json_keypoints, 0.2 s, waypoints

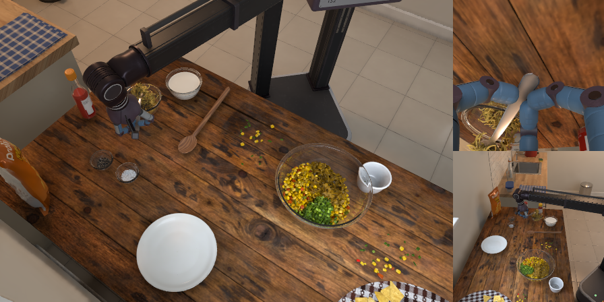R 507 -778 69, -24 11 -96, -25 -97 -4, 6, tips 0 -19 133, 6 4 132, -6 4 132. Camera 1195 -646 916, -54 11 -83, 19 98 1
{"arm": {"points": [536.5, -790.7, 184.3, 510.6, -765.2, 69.1, 504.1, -790.7, 68.0], "thumb": [0.0, -18.8, 132.8], "index": [6.3, 4.1, 132.0], "middle": [-6.0, 3.9, 132.4]}}

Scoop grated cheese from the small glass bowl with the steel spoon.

{"arm": {"points": [536.3, -790.8, 204.0, 509.7, -768.4, 88.7, 504.8, -787.8, 87.8], "thumb": [0.0, -15.5, 131.1], "index": [3.2, 2.0, 129.2], "middle": [-1.9, 1.2, 129.8]}}
